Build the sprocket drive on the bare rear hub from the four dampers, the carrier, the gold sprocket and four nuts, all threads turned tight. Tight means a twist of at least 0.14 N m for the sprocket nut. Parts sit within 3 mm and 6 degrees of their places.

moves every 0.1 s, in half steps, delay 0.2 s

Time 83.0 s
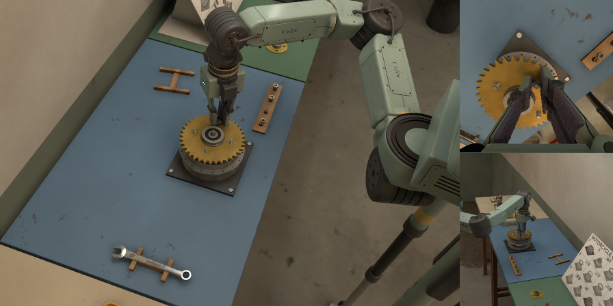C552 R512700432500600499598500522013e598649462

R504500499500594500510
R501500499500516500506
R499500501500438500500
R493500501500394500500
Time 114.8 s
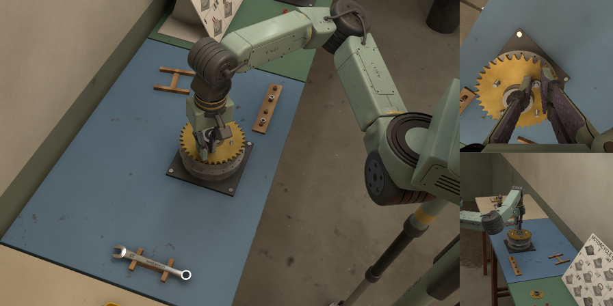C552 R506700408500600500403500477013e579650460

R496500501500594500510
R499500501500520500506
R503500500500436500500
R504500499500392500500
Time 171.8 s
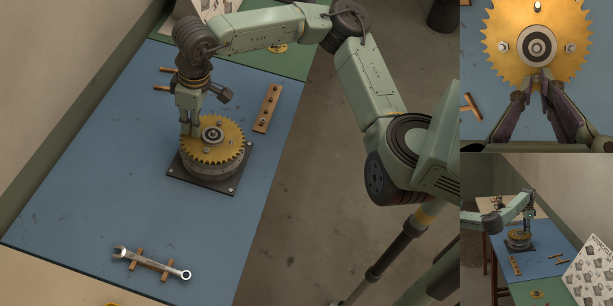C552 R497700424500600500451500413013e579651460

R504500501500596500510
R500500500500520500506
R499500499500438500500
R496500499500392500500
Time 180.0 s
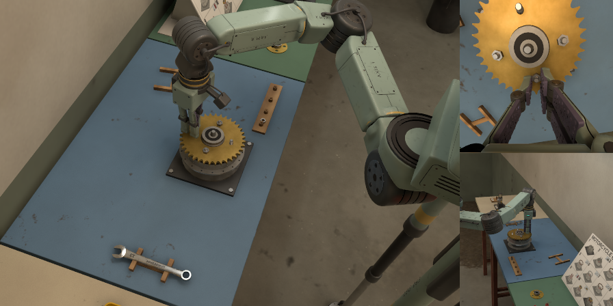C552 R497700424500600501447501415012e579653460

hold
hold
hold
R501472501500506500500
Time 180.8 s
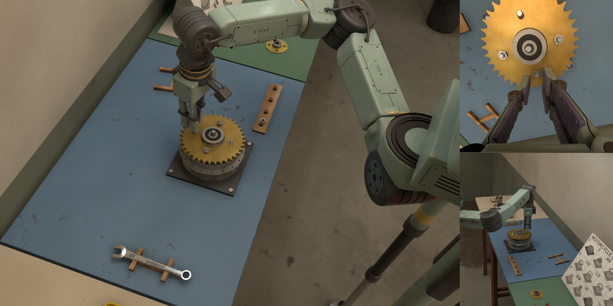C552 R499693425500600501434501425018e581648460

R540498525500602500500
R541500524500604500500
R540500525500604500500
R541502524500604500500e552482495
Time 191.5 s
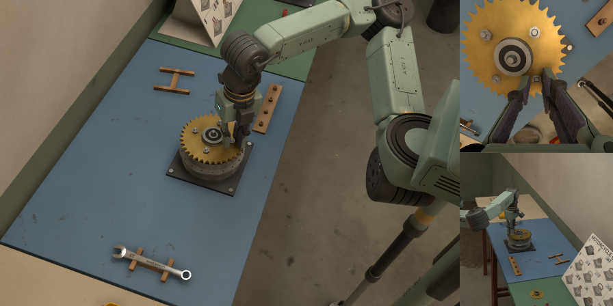C552 R521699415500600500584500554018e598646461

R501500504500386500500e496528507
R501500504500404500490e503502500
R501500501500480500500
R500500497500564500500
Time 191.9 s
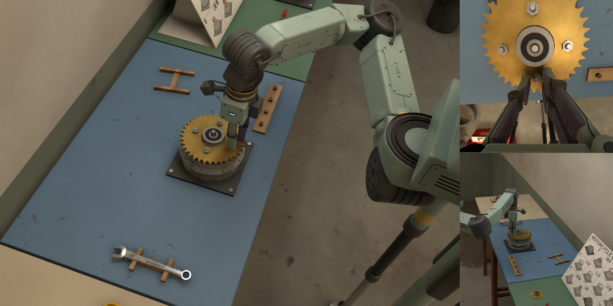C552 R521699415500600500523500597015e597652463

R499500496501606499500
R496500496501616499500
R496500496500612500500e501468490
R496500499500596500510e499494499
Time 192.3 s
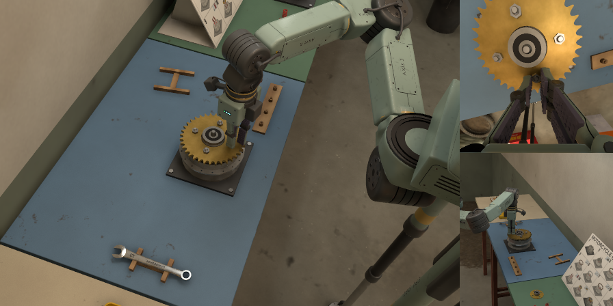C552 R521699415500600500573500568012e599643460

R500500500500518500506
R503500503500436500500
R504500501500392500500
R503500503500386500500e487556516
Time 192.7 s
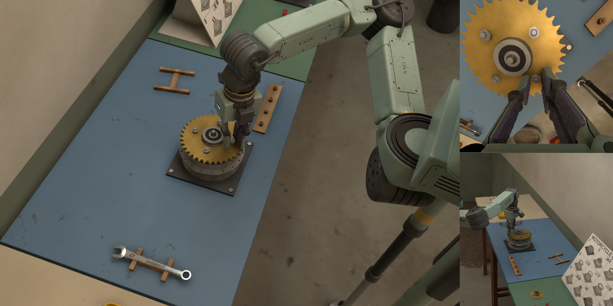C552 R521699415500600500584500554019e598645461

R501500504500388500500e494532509
R501500504500402500490e501506501
R501500501500482500500
R500500497500564500500
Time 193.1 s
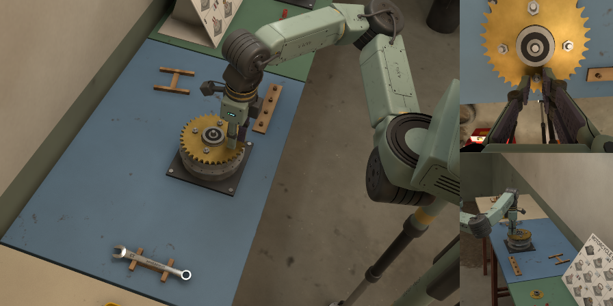C552 R521699415500600500523500597015e597652462

R499500496500606500500
R496500496500616500500
R496500496500614500500e503468489
R496500499500596500510e497492497
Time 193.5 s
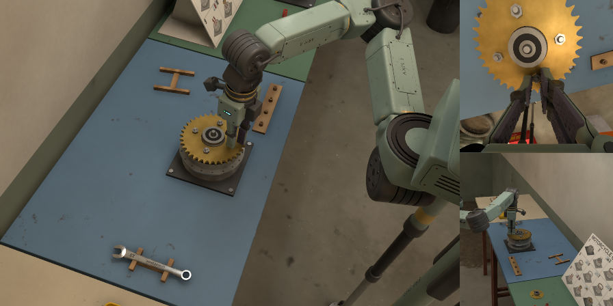C552 R521699415500600500574500568013e599643460

R500500500500520500506
R503500503500436500500
R504500501500392500500e490552516
R503500503500384500500
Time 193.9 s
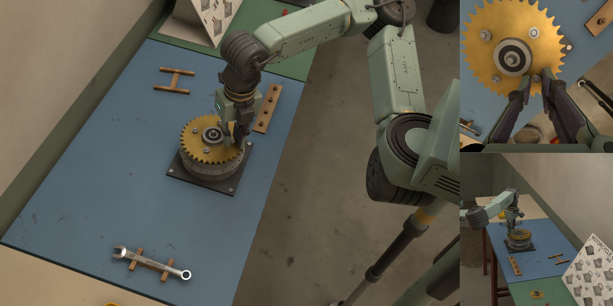C552 R521699415500600500585500553019e598645460

R501500504500388500500
R501500504500406500490e501506501
R501500501501482499500
R500500497501562499500
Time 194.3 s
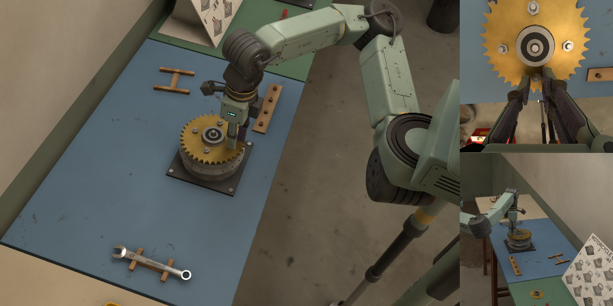C552 R521699415500600500524500597015e597653463

R499500496500606500500
R499500496500616500500
R497500497500614500500e503476491
R497500497500594500510e497494497
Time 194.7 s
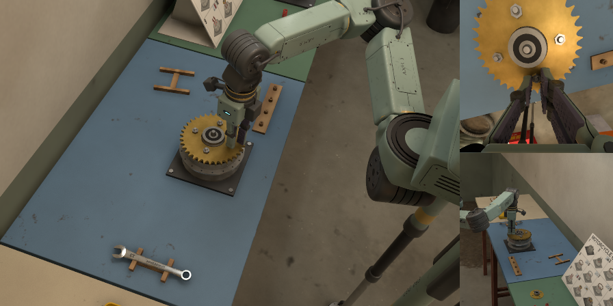C552 R521699415500600500574500567013e599642460

R500500500500518500506
R503500500500436500500
R503500503500392500500
R504500504500384500500
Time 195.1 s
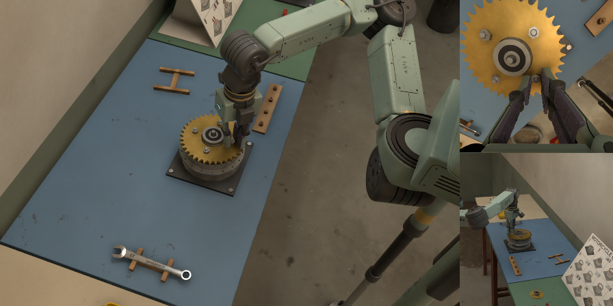C552 R521699415500600500585500553019e599644460

R503500506500388500500
R503500503500404500490e500512503
R499500501500482500500
R500500497501562499500
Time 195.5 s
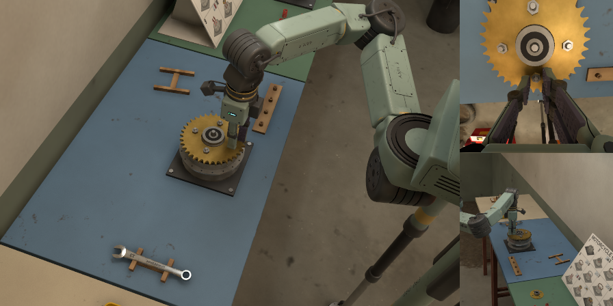C552 R521699415500600500523500597015e598652462

R499500496500608500500
R496500496500618500500
R497500497500612500500e500476492
R497500497500596500510e497492497
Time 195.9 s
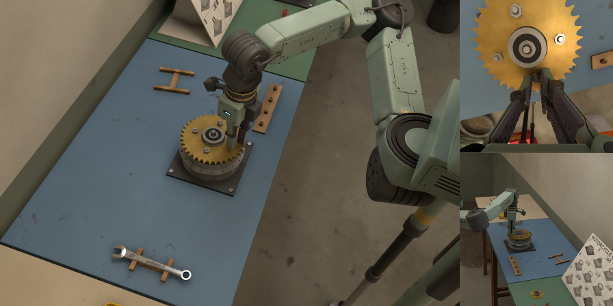C552 R521699415500600500574500568013e599642460

R500500500500518500506
R501500501500436500500
R503500503500392500500
R504500504500386500500
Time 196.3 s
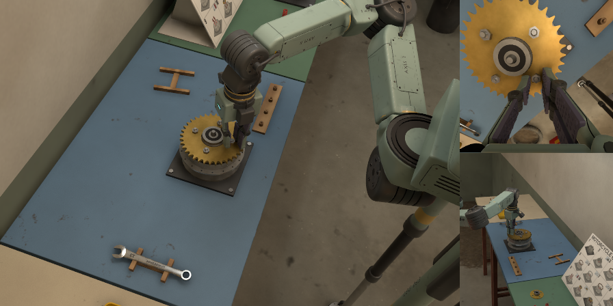C552 R521699415500600500584500554019e599644460

R504500504500398500500e493548513
R503500503500414500500e492530506
R499500501500448500500e497504500
hold
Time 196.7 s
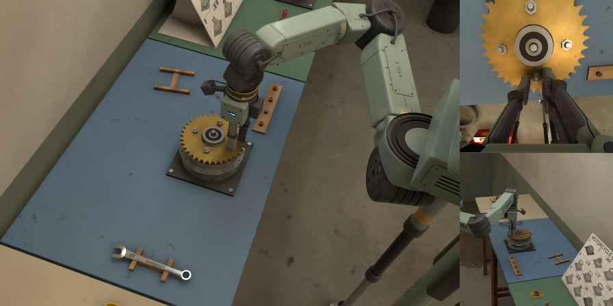C552 R522699415500600500527500596019e597653463

R500500500
hold
R500500500501506499490
R501500499501536499500
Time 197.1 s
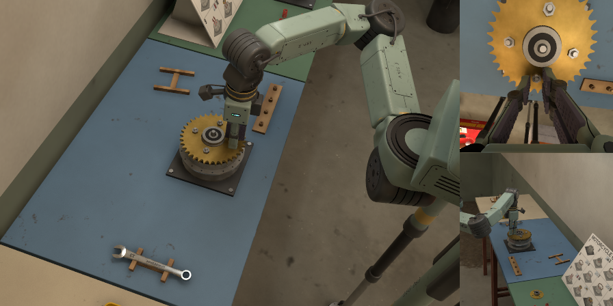C552 R521699415500600500519500598019e597652462

R500500497500572500500
R499500496500598500500
R499500496500612500500
R497500497501612501500e507462487
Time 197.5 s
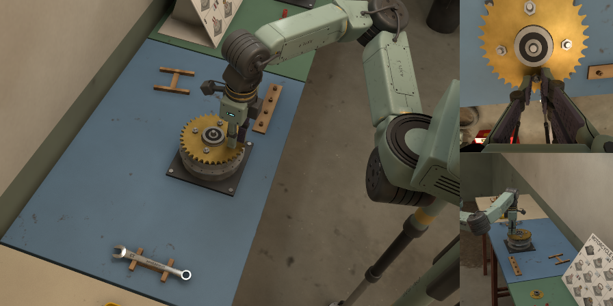C552 R521699415500600500559500581013e598646461

R497500497500594500510e496496499
R500500500500518500505
R503500503500436500500e492544514
R504500504500394500500
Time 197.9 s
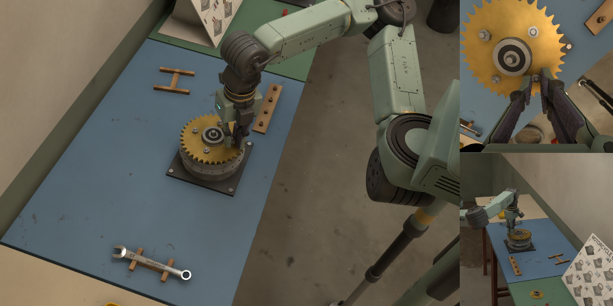C552 R521699414500600500592500539018e598644460

R503500503500384500500
R503500503500388500500e499518504
R501500504500408500486
R501500501500484500500
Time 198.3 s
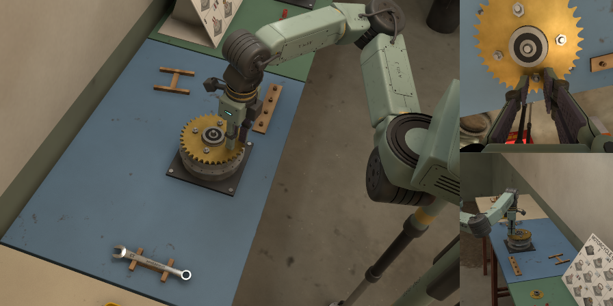C552 R521699415500600500537500593023e597652462

R497502497500562500500
R497500497501606499500
R496500496500616500500
R496500499500614500496
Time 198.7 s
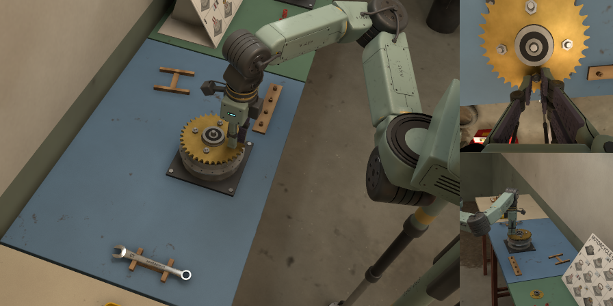C552 R521699415500600500558500582013e598647461

R496500499500596500510e497486494
R500500500500520500506
R501500501500436500500
R504500504500394500500e490552516
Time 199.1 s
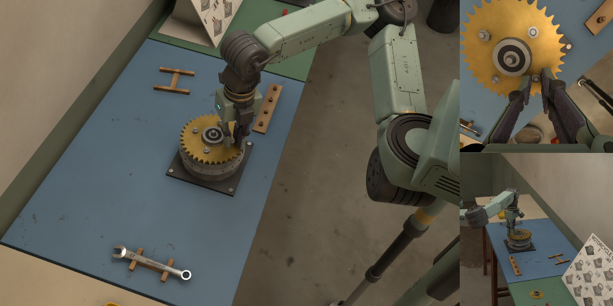C552 R521699414500600500592500539019e599643460

R503500503500384500500
R503502503500386500500e496528507
R503502503500404500490e503502500
R501500501500482500500
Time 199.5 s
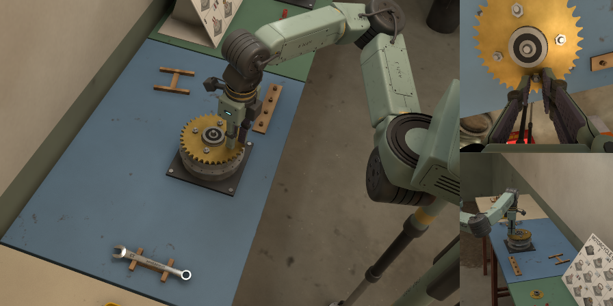C552 R521700415500600500538500592019e597652463

R499500499500562500500
R496500496500608500500
R496498496501616501500
R496498499501616501500e503468489
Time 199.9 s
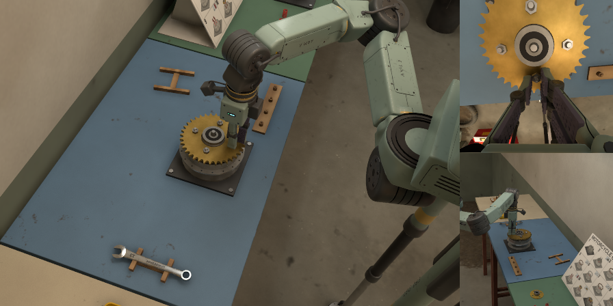C552 R521700415500600500557500582013e599646461

R496498499500594500510e496496499
R500498500500520500506
R503498500500438500500
R504502501500392500500
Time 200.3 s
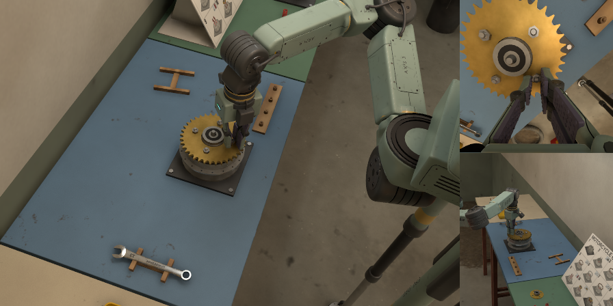C552 R521699415500600500593500538018e599643460

R503502506500386500500e489556514
R503500506500384500500e492546511
R501500504500404500490e501506501
R500500500501480499500
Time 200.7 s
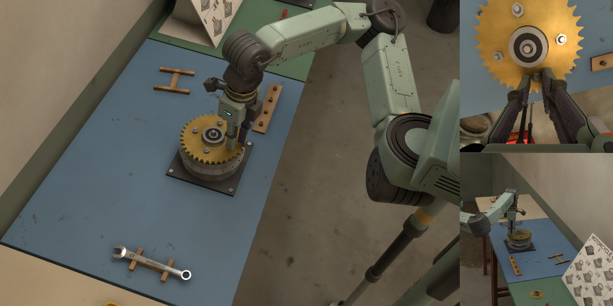C552 R521700415500600500538500592018e597653463

R500500497501562499500
R497500494500608500500
R497500494499618501500
R496500496500616500500e503474491
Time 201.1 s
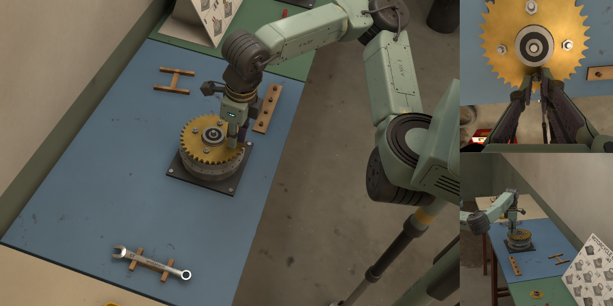C552 R521700415500600500558500582013e599645461

R497500497500594500510e497494497
R500500500500518500506
R501500501500438500500
R503500503500394500500
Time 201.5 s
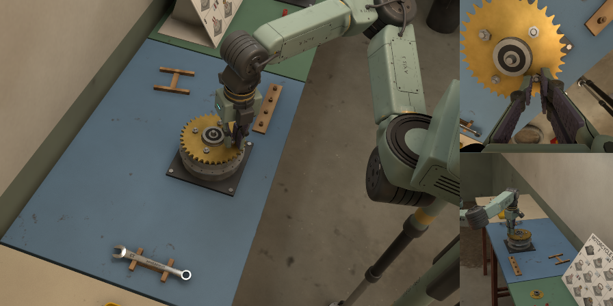C552 R521700415500600500592500539016e599643460

R504500504500386500500e490556516
R504500504500386500500e492546511
R501502504500406500490e501506501
R499500501500482500500
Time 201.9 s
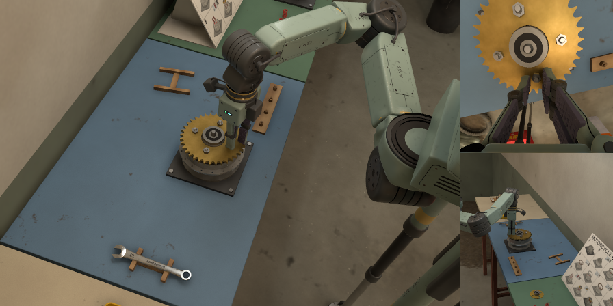C552 R521700415500600500538500593018e597653463

R500498497500564500500
R499500496500610500500
R499498496500616500500
R497498497500614500500e498474490
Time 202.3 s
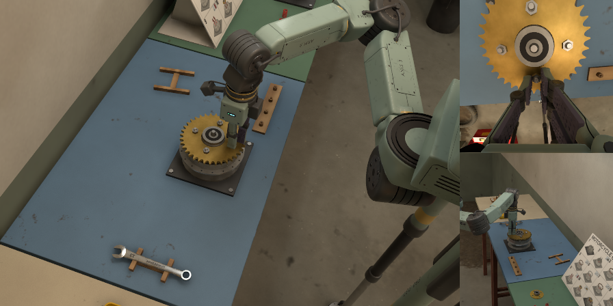C552 R521700415500600500558500581013e599645461

R497498497501594499510e494492497
R500498500500518500506
R503500500500436500500
R503502503500394500500
